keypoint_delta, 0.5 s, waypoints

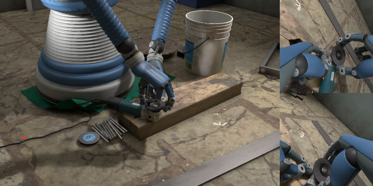R 85 789 1311, 1 100 1, 92 0 -40, 92, tips 24 13 198, 42 131 200, 11 130 200, -18 68 91. L 20 802 1409, -66 27 -70, -64 -69 34, 0, tips 55 -124 151, 50 -178 192, 10 -65 103, -18 -60 95. Camera 976, 1 49 87, 100 -1 0

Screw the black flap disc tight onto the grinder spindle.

R500499501543499533453500465t505529498i499487499m500488498r500501499 L498497497497498501497498500t500500500i502505503m500500500r500500500
